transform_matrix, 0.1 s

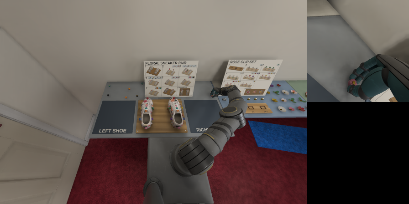R 569 -368 815, 0 0 -100, 100 -1 0, 10, tips 12 25 104, 21 47 106, 6 48 105. Base. Head 0 56. Camera 11 157 1536, 56 0 -83, 0 -100 0
matrix: 0.009 1.000 0.003 0.569 1.000 -0.009 0.002 -0.368 0.002 0.003 -1.000 0.815; gripper: 0.010; thumb: 0.012 0.025 0.104; index: 0.021 0.047 0.106; middle: 0.006 0.048 0.105
base: 0.000 0.000 0.000
head: 0.001 0.978

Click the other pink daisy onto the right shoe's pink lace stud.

matrix: -0.026 1.000 -0.014 0.562 1.000 0.026 0.002 -0.348 0.002 -0.014 -1.000 0.843; gripper: 0.000; thumb: 0.013 0.035 0.102; index: 0.019 0.040 0.104; middle: 0.005 0.044 0.104
